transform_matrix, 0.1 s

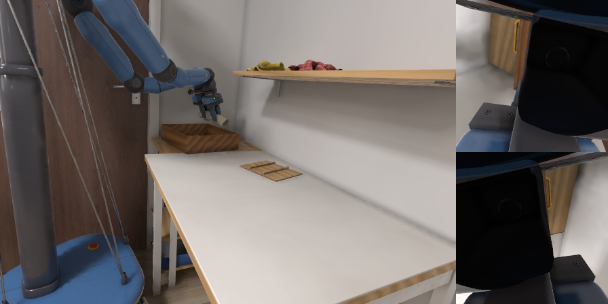R 686 73 151, 34 0 -94, 94 1 34, 19. L 687 187 151, 34 0 -94, -94 0 -34, 17. Base. Camera -70 -1105 336, 57 79 -25, 82 -56 8
right matrix: -0.004 0.940 0.342 0.686 1.000 0.006 -0.003 0.073 -0.005 0.342 -0.940 0.151; gripper: 0.019
left matrix: 0.000 -0.939 0.345 0.687 -1.000 -0.001 -0.003 0.187 0.003 -0.345 -0.939 0.151; gripper: 0.017
base: 0.000 0.000 0.000

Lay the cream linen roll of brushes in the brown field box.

right matrix: -0.006 0.940 0.341 0.685 1.000 0.008 -0.003 0.073 -0.005 0.341 -0.940 0.132; gripper: 0.016
left matrix: 0.000 -0.938 0.346 0.686 -1.000 -0.002 -0.003 0.187 0.003 -0.346 -0.938 0.132; gripper: 0.015
